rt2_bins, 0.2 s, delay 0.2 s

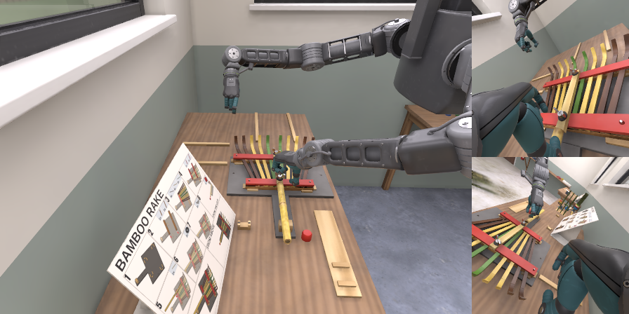R 666 -152 181, 0 0 -100, 0 100 0, 25, tips 16 19 106, 16 75 108, 6 43 74, -10 40 66. L 486 156 78, 11 -16 -98, -60 78 -19, 30, tips 16 -15 110, 16 -76 108, 7 -44 74, -10 -40 66. Base. Camera 621 937 650, 3 -84 -54, -100 -4 0

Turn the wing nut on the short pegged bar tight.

0 128 128 128 128 128 128 189 128 128 128 128 128 128 128 128 128 128 128 128 129 124 128 132 132 170 230 128 124 128 128 129 128 128 128 128 128 128 128 128 128 128
